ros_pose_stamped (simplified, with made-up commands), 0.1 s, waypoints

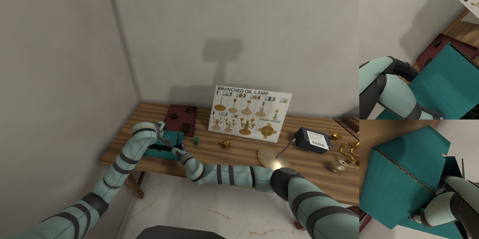R 527 50 86, 98 -7 -19, 7 100 3, 0, tips 12 35 104, 17 46 105, 4 47 103. L 517 134 155, 23 -1 -97, -97 5 -23, 61, tips 15 1 104, 17 -73 105, 4 -73 105. Base. Head 5 37. Camera 126 9 612, 74 8 -67, 9 -100 -1
right_pose: {position: {x: 0.5268, y: 0.0501, z: 0.0862}, orientation: {x: 0.039, y: 0.771, z: -0.011, w: 0.635}}
right_gripper: {position: 0.0000}
right_thumb: {thumb_x: 0.0124, thumb_y: 0.0355, thumb_z: 0.1040}
right_index: {index_x: 0.0166, index_y: 0.0457, index_z: 0.1053}
right_middle: {middle_x: 0.0043, middle_y: 0.0473, middle_z: 0.1035}
left_pose: {position: {x: 0.5172, y: 0.1344, z: 0.1555}, orientation: {x: -0.683, y: 0.720, z: -0.086, w: 0.081}}
left_gripper: {position: 0.0611}
left_thumb: {thumb_x: 0.0152, thumb_y: 0.0008, thumb_z: 0.1040}
left_index: {index_x: 0.0173, index_y: -0.0728, index_z: 0.1050}
left_middle: {middle_x: 0.0037, middle_y: -0.0730, middle_z: 0.1052}
base: {forward: 0.0000, left: 0.0000, turn_left: 0.000}
head: {pan: 0.094, tilt: 0.637}

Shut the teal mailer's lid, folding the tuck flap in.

right_pose: {position: {x: 0.5271, y: 0.0506, z: 0.0862}, orientation: {x: 0.038, y: 0.772, z: -0.012, w: 0.634}}
right_thumb: {thumb_x: 0.0180, thumb_y: 0.0484, thumb_z: 0.0989}
right_index: {index_x: 0.0164, index_y: 0.0351, index_z: 0.1008}
right_middle: {middle_x: 0.0034, middle_y: 0.0450, middle_z: 0.1023}
left_pose: {position: {x: 0.5254, y: 0.1332, z: 0.1475}, orientation: {x: -0.686, y: 0.722, z: -0.063, w: 0.060}}
left_gripper: {position: 0.0586}
left_thumb: {thumb_x: 0.0135, thumb_y: -0.0016, thumb_z: 0.1039}
left_index: {index_x: 0.0173, index_y: -0.0724, index_z: 0.1053}
left_middle: {middle_x: 0.0037, middle_y: -0.0720, middle_z: 0.1052}
head: {pan: 0.096, tilt: 0.638}
